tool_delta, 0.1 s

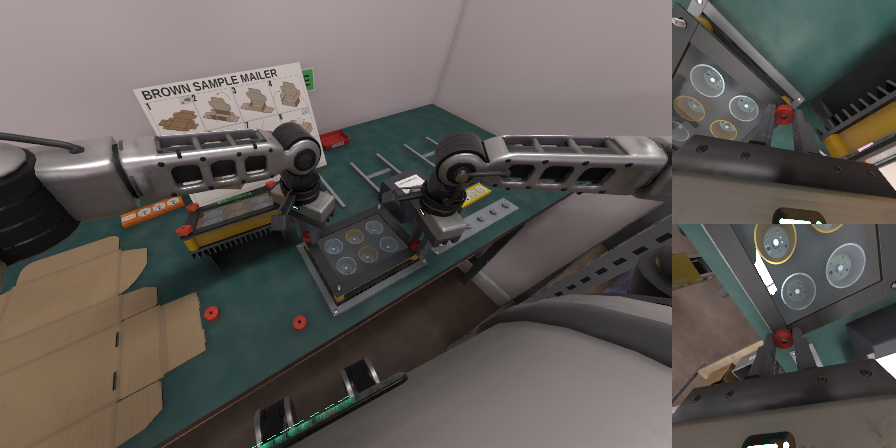R 175 393 275, 0 100 0, -25 0 97, 24. L -61 392 301, 0 100 0, -87 0 49, 25. Base. Head -23 50. Camera 461, 0 77 64, 100 0 0

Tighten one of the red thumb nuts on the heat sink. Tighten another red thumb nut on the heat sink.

R500501500500500498511 L500500500500500497511 B500500500
